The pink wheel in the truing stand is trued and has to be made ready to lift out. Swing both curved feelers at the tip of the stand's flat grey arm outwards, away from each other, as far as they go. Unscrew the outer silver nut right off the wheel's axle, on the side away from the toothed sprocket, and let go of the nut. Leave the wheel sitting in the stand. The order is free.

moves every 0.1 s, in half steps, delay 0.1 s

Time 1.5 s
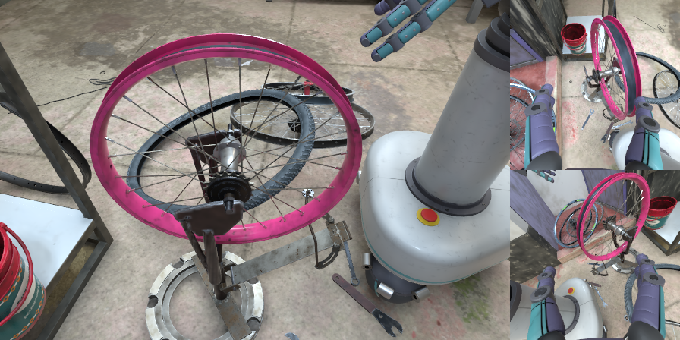C547 R542546414470547417413522544083t500450596i508549597m492549597e590493478 L529533323432571516531509595083t500550596i508451597m492451597e593522277

hold
R500504500 L500504500
R500516500e500518500 L500516500e500518500
R500528500e502530499 L500528500e500530500
R500528500e502528499 L500528500e498530501
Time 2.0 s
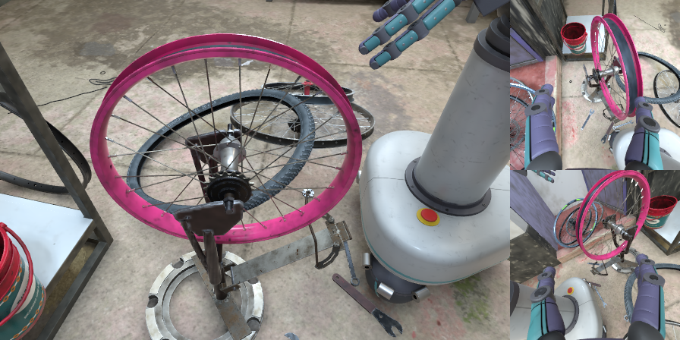C547 R541549414470547417413522544083t500450596i508549597m492549597e590497478 L529537323432571516531509595083t500550596i508451597m492451597e593525277

R500514500 L500514500
hold
hold
hold
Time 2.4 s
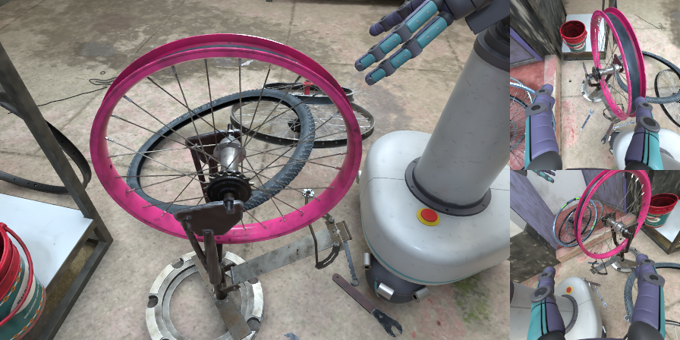C547 R541551414470547417413522544083t500450596i508549597m492549597e590498478 L529539323432571516531509595083t500550596i508451597m492451597e593527277

hold
L500502500497500499500
L496512498493500495500
L493526495485502490500
L491540492474506487500
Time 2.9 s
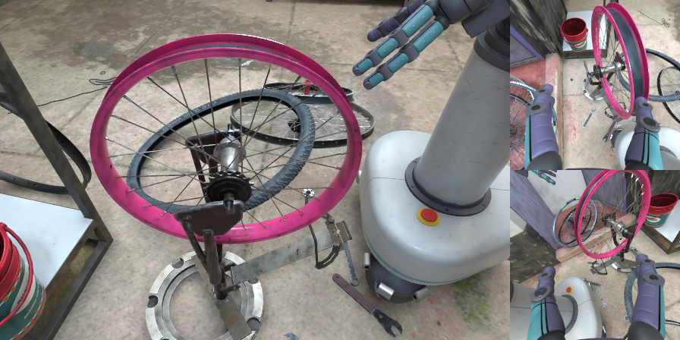C547 R541551414470547417413522544083t500450596i508549597m492549597e590498478 L528542322434574512532513594083t500550596i508451597m492451597e592525277

L490556487464508482500
L489570481455512478500
L491584477446516474500
L497594471437522472500
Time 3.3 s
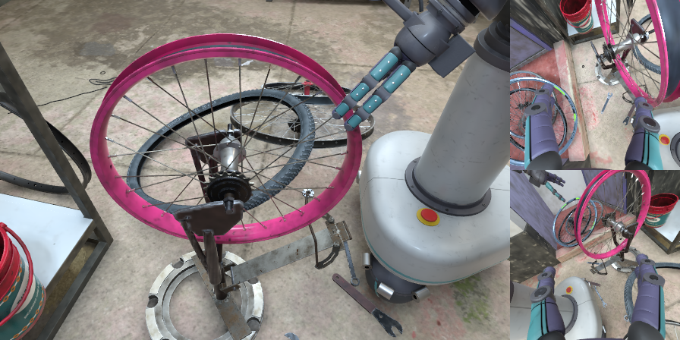C547 R541551414470547417413522544083t500450596i508549597m492549597e590498478 L526556318447584491544536582083t500550596i508451597m492451597e583518279

L503600468431530468500e428472530
L509602464425538467500
L514602464423546466500
L517600465423556466500
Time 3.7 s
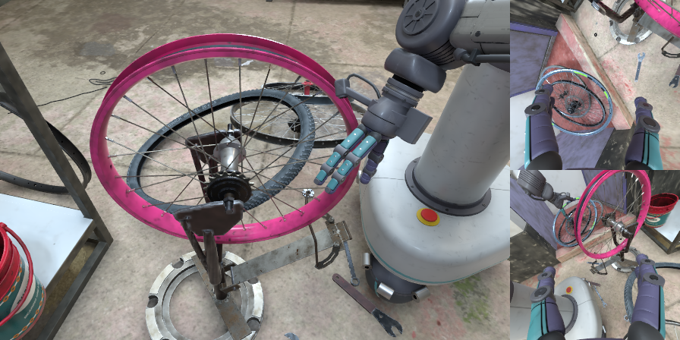C547 R541551414470547417413522544083t500450596i508549597m492549597e590499478 L528578310460581457572556540083t500550596i508451597m492451597e567514287

L521596472425566467500
L522592482431576468500
L522586494438582469500
L524582509445586469500e449566587
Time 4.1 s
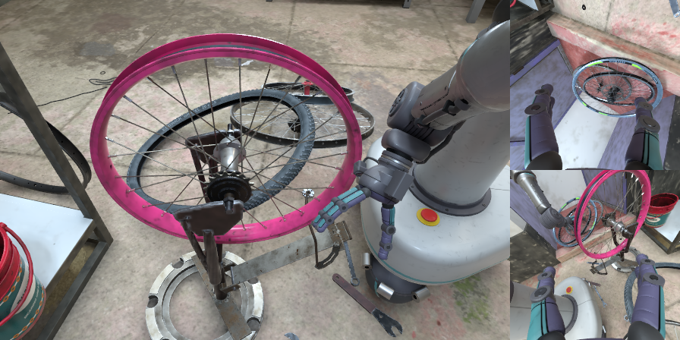C547 R541551414470547417413522544083t500450596i508549597m492549597e590498478 L533600306446563444584535459083t500550596i508451597m492451597e551522302

L527580526454588473500e462572589
L530578540464590474500e477574585
L535572549473586477500e492574578
L541566555482578481500e503568572
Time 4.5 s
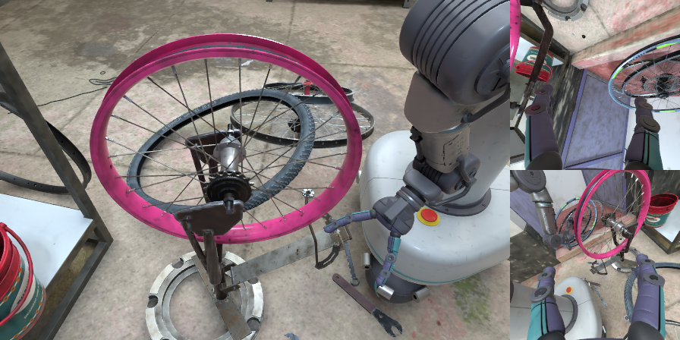C547 R541551414470547417413522544083t500450596i508549597m492549597e590499478 L538615314430562466549508413083t500550596i508451597m492451597e546538321

L545558557488570484500e512562565
L544548556494562485500e515550554
L540538549497550488500e516540544
L531528538499536491500e514528531
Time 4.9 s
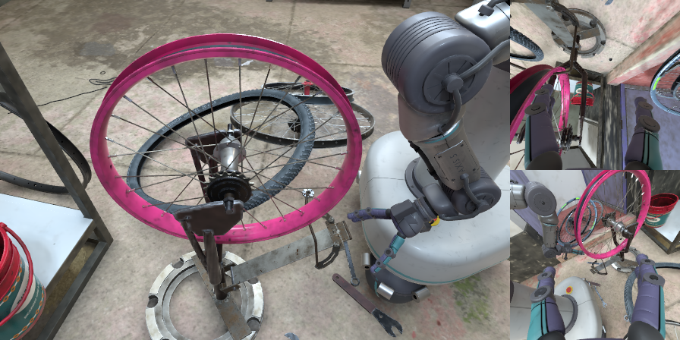C547 R541551414470547417413522544083t500450596i508549597m492549597e590499478 L547626326428569496505500400083t500550596i508451597m492451597e549549333

L521516525501522495500e509518520
L511506512501512497500
hold
L500500500
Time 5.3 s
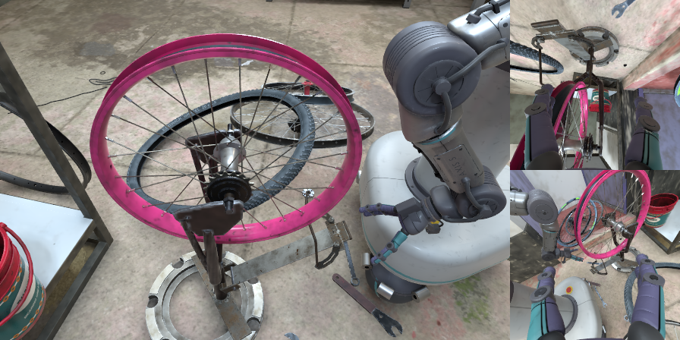C547 R541551414470547417413522544083t500450596i508549597m492549597e590499478 L550628330429571504494500400083t500550596i508451597m492451597e550552336

L500500500
hold
L492510502t500496500i500504500m500504500
L477528504t500493500i500507500m500507500
L466542506t500490500i500510500m500510500
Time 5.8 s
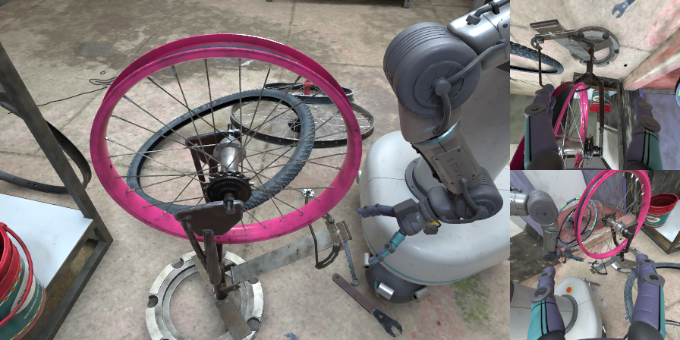C547 R541551414470547417413522544083t500450596i508549597m492549597e590499478 L548631330429571504494500400080t500546596i508455597m492455597e551553336

L464546505500498500500t500490500i500510500m500510500
L470538504t500491500i500511500m500511500
L480522502t500493500i500511500m500511500
L489514502t500494500i500504500m500504500
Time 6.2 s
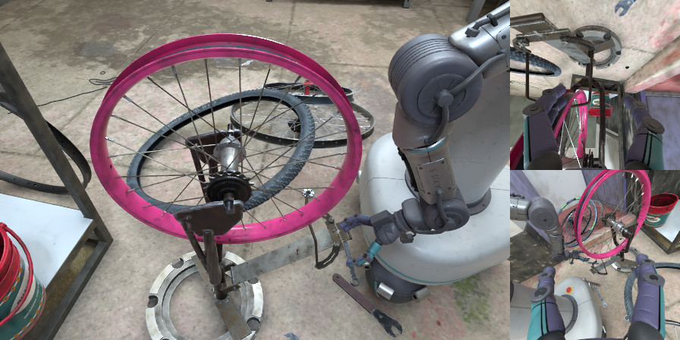C547 R541551414470547417413522544083t500450596i508549597m492549597e590499478 L542638331429571503495500400057t500535596i508467597m492467597e553556336

L491512501t500495500i500504500m500504500
L494508501t500501501i500503500m500503500
Lt500489499i500514498m500514498
Lt500501500i500501500m500501500
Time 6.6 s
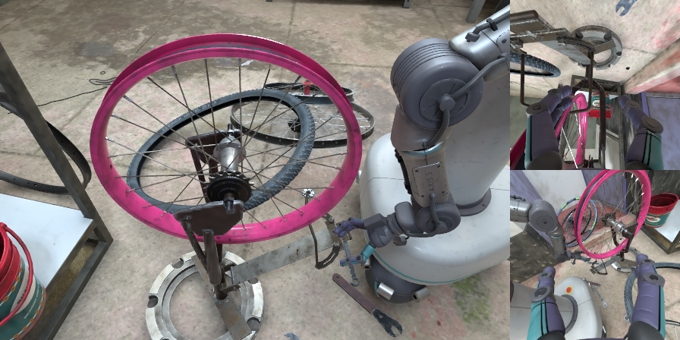C547 R541551414470547417413522544083t500450596i508549597m492549597e590499478 L541640331429571503495500400047t500531597i508473597m492473597e554558336

Lt500499499
Lt500502499
L496504500t500498500i500505500m500505500
L488510503t500496500i500505500m500505500
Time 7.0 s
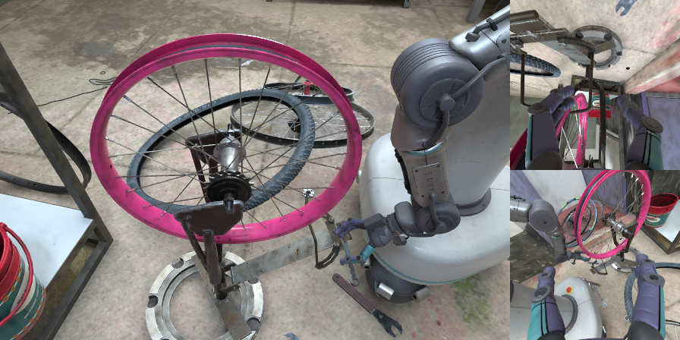C547 R541551414470547417413522544083t500450596i508549597m492549597e590499478 L540641331429571503495500400045t500530596i508473597m492473597e554558336

L482516506t500495500
L477522509t500495500i500505500m500505500
L474526508t500495500i500505500m500505500
L472526507t500495500i500505500m500505500
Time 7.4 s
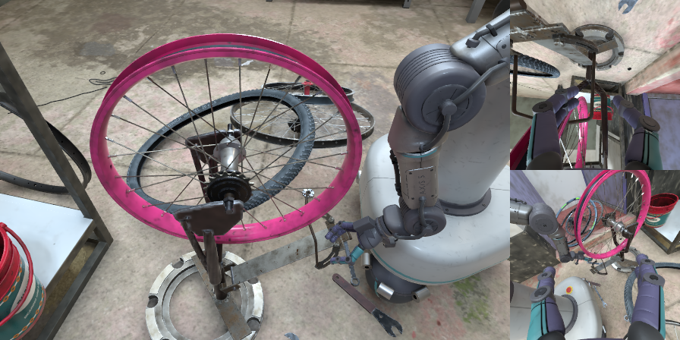C547 R541551414470547417413522544083t500450596i508549597m492549597e590499478 L535646333429571503495500400032t500523596i508480597m492480597e556560337

L472526504t500495500i500506500m500506500
L471528503t500495500i500506500m500506500
L475526501t500495500i500506500m500506500
L482520501t500495500i500506500m500506500
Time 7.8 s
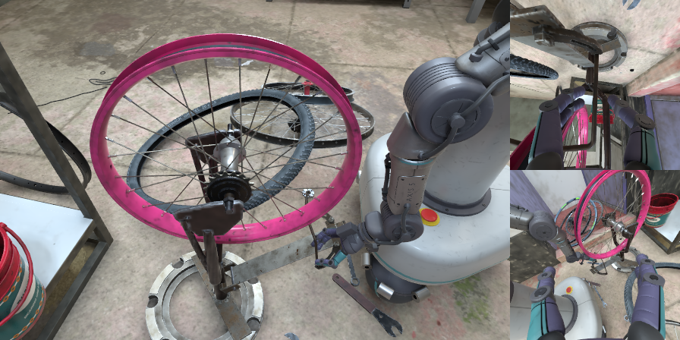C547 R541551414470547417413522544083t500450596i508549597m492549597e590499478 L529652333429571504495500400020t500518596i508486597m492486597e561565337

L487512501t500494500i500506500m500506500
L491508501t500495500i500506500m500506500
L496506500t500494500i500506500m500506500
L497502499t500494500i500506500m500506500
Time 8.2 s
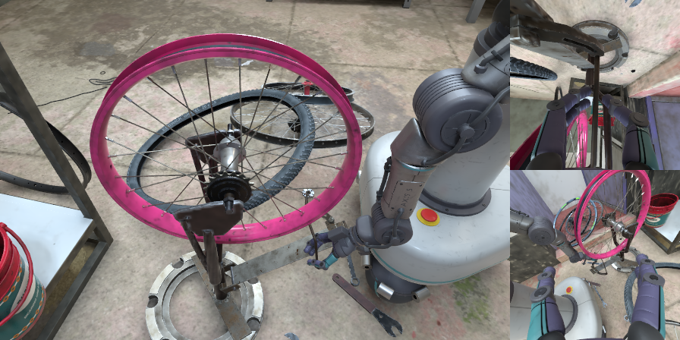C547 R541551414470547417413522544083t500450596i508549597m492549597e590499478 L527653334429571503495500400007t500511596i508493597m492493597e564568336

Lt500494500i500506500m500506500
Lt500494500
Lt500494499i500503499m500503499
Lt500496498i500504498m500504498
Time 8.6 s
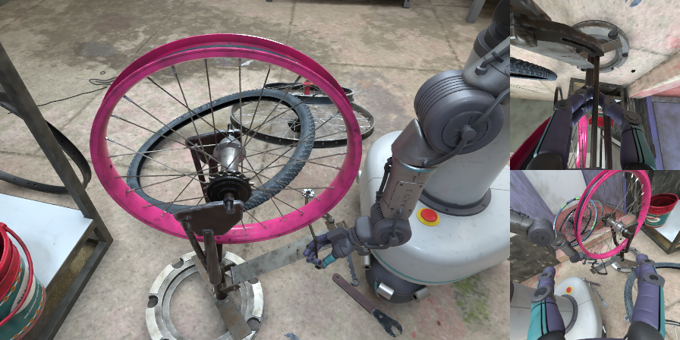C547 R541551414470547417413522544083t500450596i508549597m492549597e590499478 L527653333429571503495500400000t500505596i508497597m492497597e564568336

Lt500487493i500512494m500512494
Lt500478483i500519487m500519487
Lt500484489i500514492m500514492
Lt500495497i500505498m500505498
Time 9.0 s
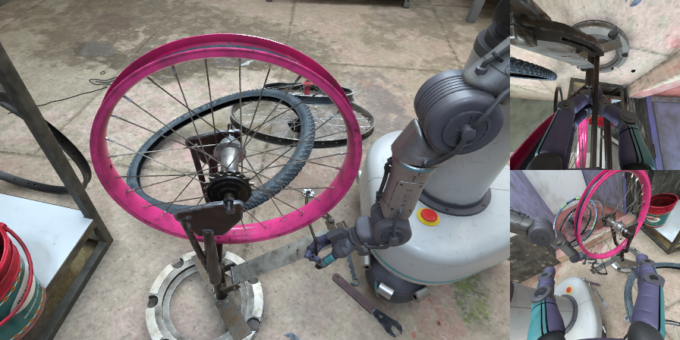C547 R541551414470547417413522544083t500450596i508549597m492549597e590499478 L527653333429571503495500400000t500496591i508504594m492507592e564568336

L503500501t500491493i500510494m500507496
Lt500482483i500518486m500514488
Li500519485m500516487
Lt500482485i500520485m500515488
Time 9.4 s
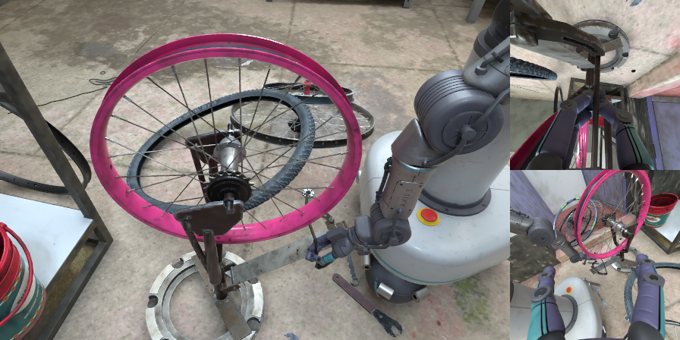C547 R541551414470547417413522544083t500450596i508549597m492549597e590499478 L527653334429571504495500400000t500491587i508507592m492512589e565568336

L503500498502502499500t500486490m500513492
Li500518487
L504498500500500500500t500486488i500518486m500509493
Lt500485486m500510492
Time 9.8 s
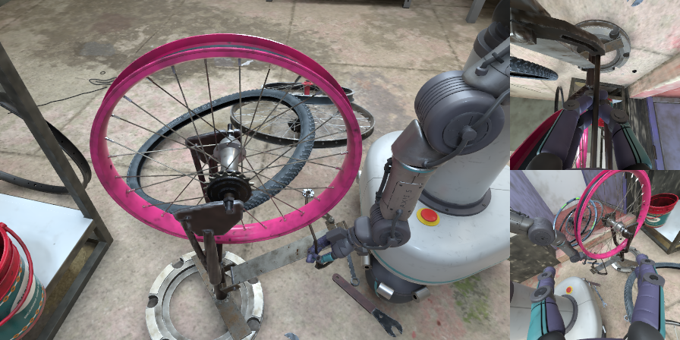C547 R541551414470547417413522544083t500450596i508549597m492549597e590499478 L527653334429571504494501400000t500490589i508507593m492514589e564568336

Lt500484485m500510491
L506498499t500484484
L511492498
L515490498t500484483
L517492497
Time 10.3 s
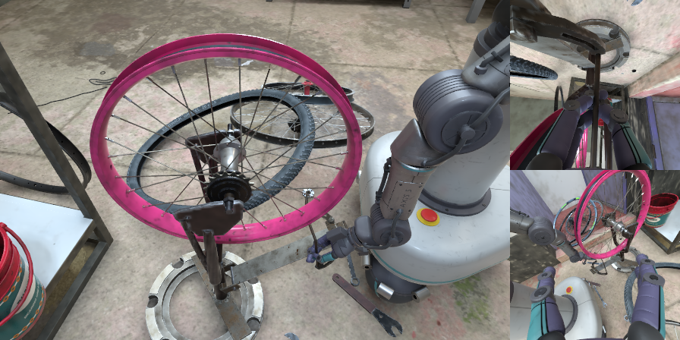C547 R541551414470547417413522544083t500450596i508549597m492549597e590499478 L527652333429570504495501400000t500490590i508508593m492515589e563567336

L516492495i500517486
L516492495
L518494494i500516487
L518494494t500483483
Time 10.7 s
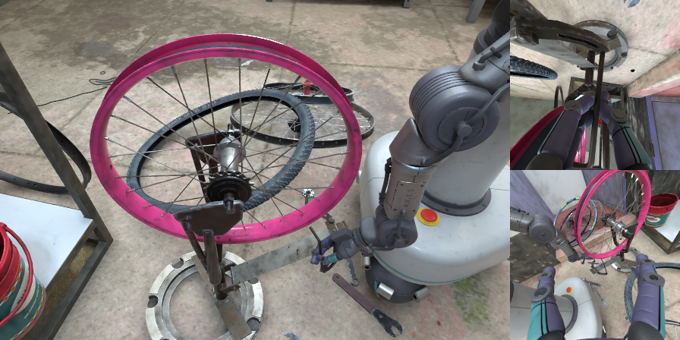C547 R541551414470547417413522544083t500450596i508549597m492549597e590499478 L529651332429570504494501400000t500490589i508509593m492515589e562566335

L519492496i500515488
L519492496
L517492497t500483482i500514489
L517494497
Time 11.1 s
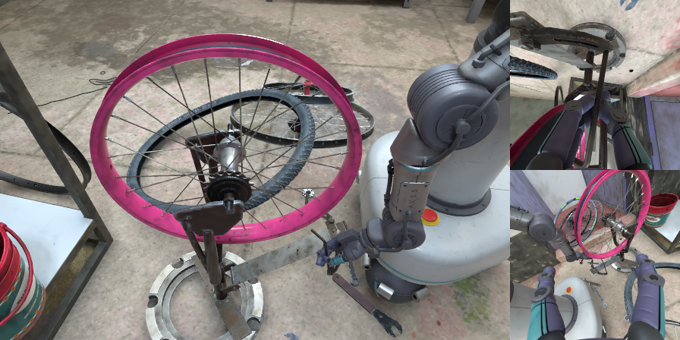C547 R541551414470547417413522544083t500450596i508549597m492549597e590499478 L532650331429570504494501400000t500489589i508510592m492515589e561565335

L517494497t500484484
L515494498t500485485
L513494499m500511490
L515494498t500485484
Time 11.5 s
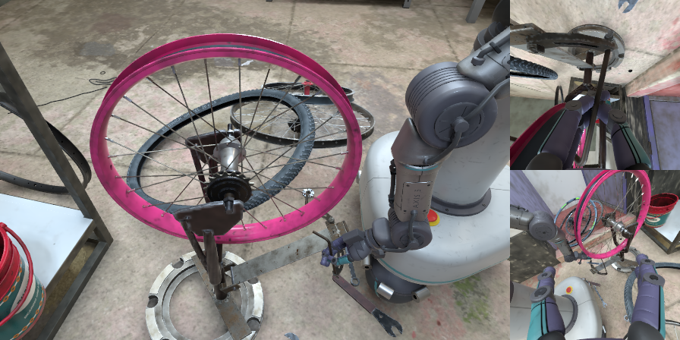C547 R541551414470547417413522544083t500450596i508549597m492549597e590499478 L533650330429570504494501400000t500489589i508509593m492513590e560564335

L515494498t500486485i500516486m500511490
L518494499
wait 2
Lt500487488i500513490m500509493
Lt500495497i500505497m500503498
Lt500501500i500501500m500501500
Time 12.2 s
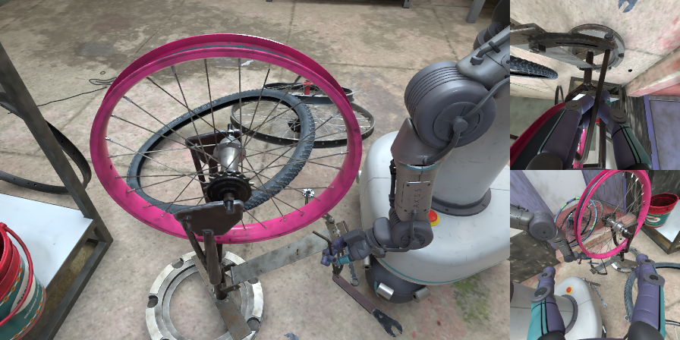C547 R541551414470547417413522544083t500450596i508549597m492549597e590499478 L534649330429570504494501400000t500490590i508508594m492512591e560564335

Li500500499m500500499
Lt500500499
Lt500500499i500501498m500500499
Lt500504501i500497499m500495501
Lt500511503i500490501m500486504
Lt500519505i500483502m500478505
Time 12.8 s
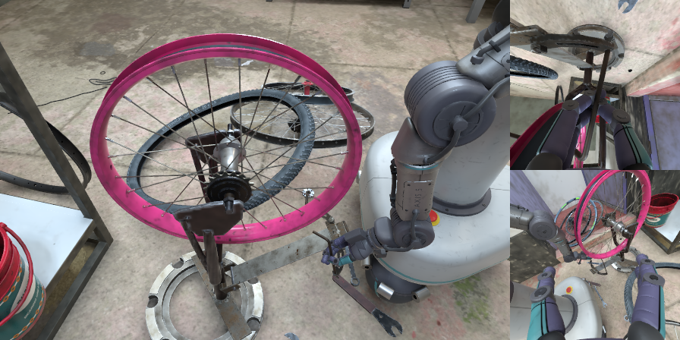C547 R541551414470547417413522544083t500450596i508549597m492549597e590499478 L534649330429570504494501400000t500493591i508505594m492510591e560564335

Lt500524503i500478501m500471505
Lt500528501i500477501m500476504
Lt500516501i500485501
R500500500 Lt500507501m500492501
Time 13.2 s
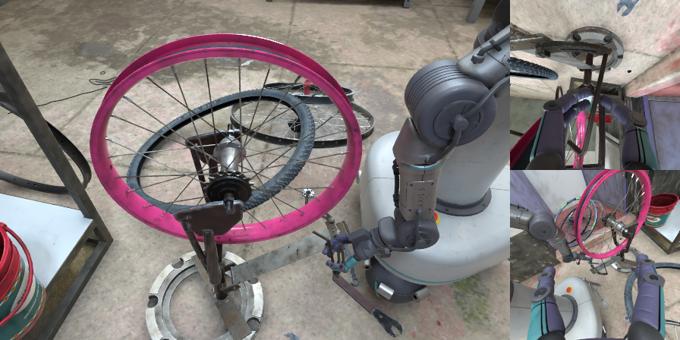C547 R541551414470547417413522544083t500450596i508549597m492549597e590499478 L536649330429571504495501400023t500518594i508484596m492484596e560564335

Lt500500501
L500500500t500499501m500498500
Lt500500501
hold
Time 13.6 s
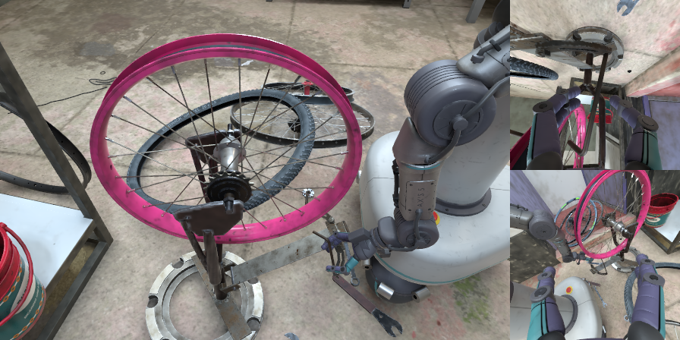C547 R541551414470547417413522544083t500450596i508549597m492549597e590499478 L536649330429571504494501400031t500521596i508479596m492479597e560564335

hold
L512486497
L525474499
L532466503
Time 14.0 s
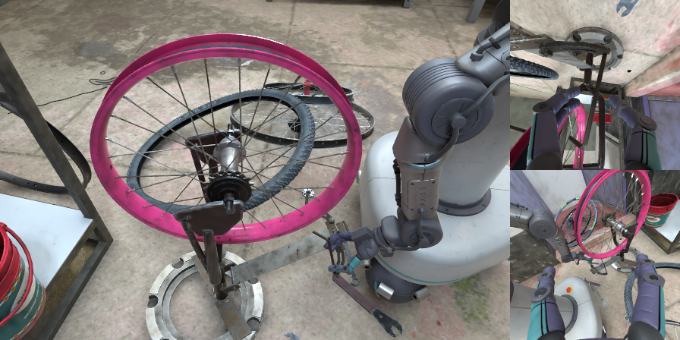C547 R541551414470547417413522544083t500450596i508549597m492549597e590499478 L539646330429571504495501400031t500522596i508479596m492479597e558562335

L534462510
L523468531500502500500e484480512
L507478552498504501500
L497486562499504503500
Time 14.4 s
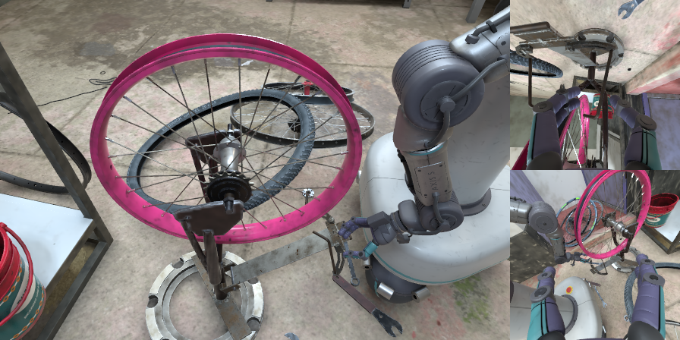C547 R541551414470547417413522544083t500450596i508549597m492549597e590499478 L543640336429571505493500400031t500522596i508479596m492479597e554558339

L494488566501504502500
L494490566500504500500
L492490567500504500500
L489498564
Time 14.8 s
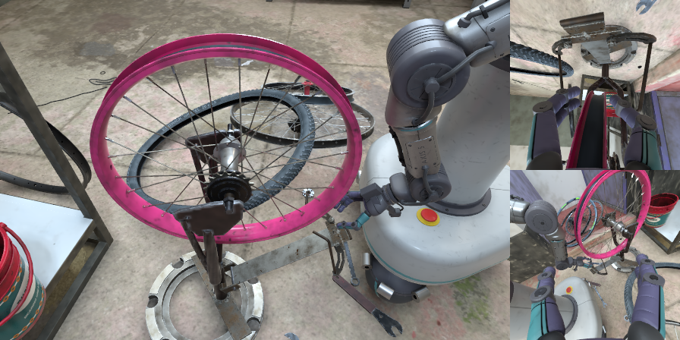C547 R541551414470547417413522544083t500450596i508549597m492549597e590499478 L541638350429570507490500400031t500522596i508479596m492479597e553555347

L487508561
L486514547498502501500
L487514533
L490510522500500500500
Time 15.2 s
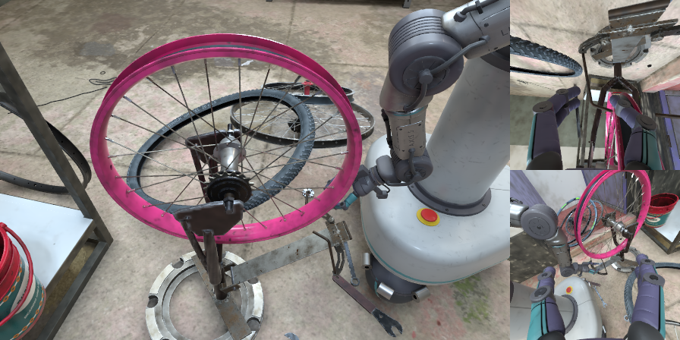C547 R541551414470547417413522544083t500450596i508549597m492549597e590499478 L538640361429570507489499401031t500522596i508479596m492479597e556556352

L495508515
L498504508
hold
hold
